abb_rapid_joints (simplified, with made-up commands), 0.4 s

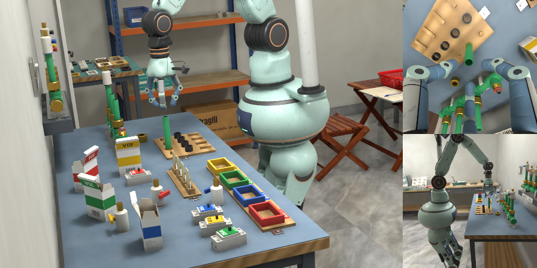R joints -21 20 115 -3 41 9, 409 152 161, 1 -1 -100, 97 24 1, 42, tips 0 -29 146, 25 15 147, -26 15 147. Torso joints 319. Base. Camera 714 1767 574, -24 -92 -30, -96 27 -8
MoveAbsJ [-20.7,19.5,115.0,-3.0,41.2,8.8], v10, fine, tool0;
g_MoveTo 42.5;
Set_thumb [0.0,-29.1,146.4];
Set_index [25.0,14.7,146.8];
Set_middle [-25.6,14.8,147.0];
Set_torso [318.9];
Set_base [0.0,0.0,0.0];

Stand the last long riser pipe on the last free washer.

MoveAbsJ [-20.5,22.9,116.2,-3.3,36.7,9.0], v80, fine, tool0;
g_MoveTo 27.5;
Set_thumb [0.0,-22.1,145.9];
Set_index [17.4,10.0,145.9];
Set_middle [-18.1,10.1,146.0];
